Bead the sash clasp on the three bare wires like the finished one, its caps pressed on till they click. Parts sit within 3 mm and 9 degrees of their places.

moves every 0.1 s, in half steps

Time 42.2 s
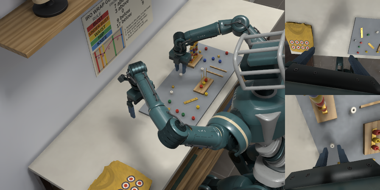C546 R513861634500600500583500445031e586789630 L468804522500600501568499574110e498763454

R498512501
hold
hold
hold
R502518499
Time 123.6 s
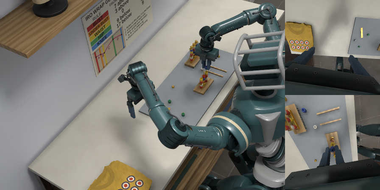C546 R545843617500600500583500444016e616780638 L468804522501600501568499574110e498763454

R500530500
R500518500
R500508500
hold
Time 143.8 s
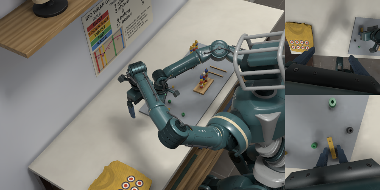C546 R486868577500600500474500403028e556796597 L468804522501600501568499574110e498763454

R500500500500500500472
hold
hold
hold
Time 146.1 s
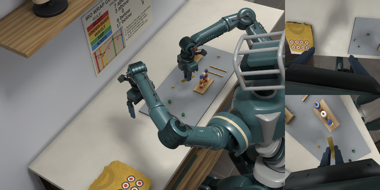C546 R521840599499600500555501417014e591775626 L468804522501600501568499574110e498764454

R565480543499462498500
R565482543499462498500
R565484541500464500500
R555490536500468500500
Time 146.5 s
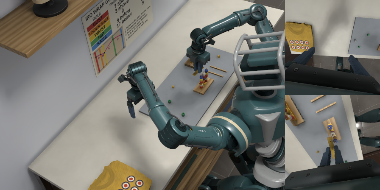C546 R535836608500600500576500435014e605777634 L468804522501600501568499574110e498764454

R544496528502474499500e547504517
R526500517501486498500e525500507
hold
R500500500
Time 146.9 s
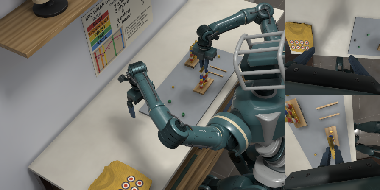C546 R541836612500600500583500444014e612778636 L468804522501600501568499574110e498763454

R499498498500500500500
hold
R500500500
hold
hold
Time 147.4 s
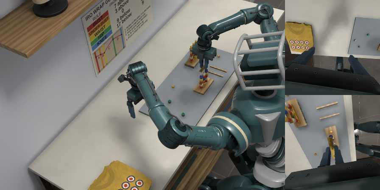C546 R541835612500600500583500444014e612778636 L468804522501600501568499574110e498763454

R500514500
R500528500
R501528502
R500518500
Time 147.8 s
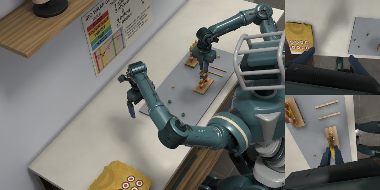C546 R541840612500600500583500444014e611779637 L468804522501600501568499574110e498763454

R500514500
R500514500
R500510500
R500504500
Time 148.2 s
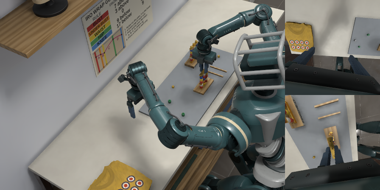C546 R541842612500600500583500444014e611780637 L468804522501600501568499574110e498763454

hold
hold
R500508500
R500514500
R500512500
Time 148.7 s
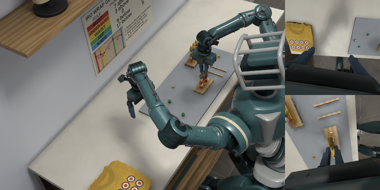C546 R541844612500600500583500444014e611781638 L468804522501600501568499574110e498763454

hold
hold
hold
R500500500500500500515
hold
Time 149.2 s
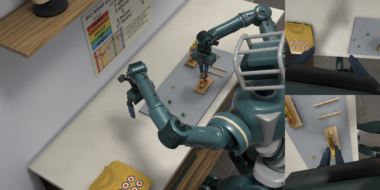C546 R541844612500600500583500444015e611781638 L468804522501600501568499574110e498763454

hold
hold
R500496500
R492472500
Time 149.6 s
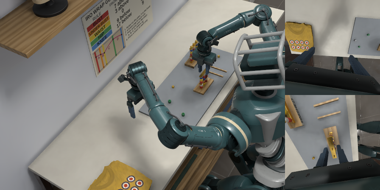C546 R541844612500600500583500444029e611781638 L468804522501600501568499574110e498763454

R479450500
R446458500e456480478
R415488501e427492472
R398518502
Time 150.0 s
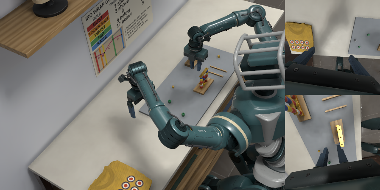C546 R528837612500600500583500444029e602778634 L468804522501600501568499574110e498763454

R398536502
R403550502
R411560502
R420574504
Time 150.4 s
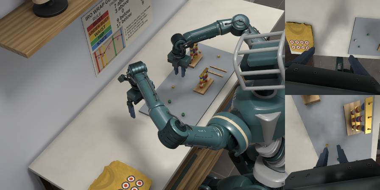C546 R509848613501600500583499444029e584785627 L468804522500600501568499574110e498763454

R434580503
R456572501
R477556501
R492532500
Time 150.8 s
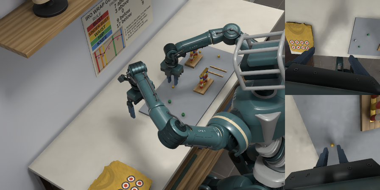C546 R501861613501600500583499444029e574795623 L468804522501600501568499574110e498763454

R498512501
hold
hold
hold
R500520500
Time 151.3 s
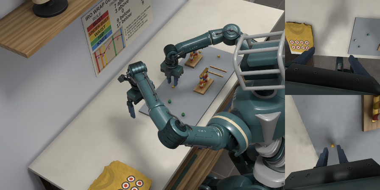C546 R501862613500600500583500444029e574795623 L468804522501600501568499574110e498763454

R500538500
R500538500
R500520500
R500508500
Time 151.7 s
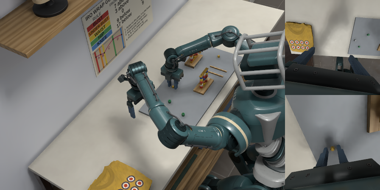C546 R501868613500600500583500444029e573799624 L468804522501600501568499574110e498763454

hold
hold
R500498500500500500472
hold
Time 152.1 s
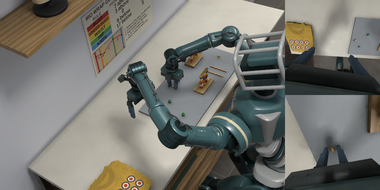C546 R501868613500600500583500444024e573799624 L468804522501600501568499574110e498763454

hold
hold
hold
hold
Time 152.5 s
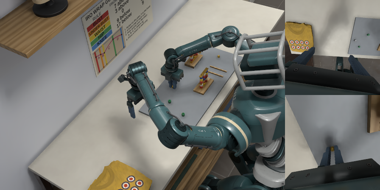C546 R501868613500600500583500444013e573799624 L468804522501600501568499574110e498763454

R504470501
R515440502e518460505
R541422504
R567426507
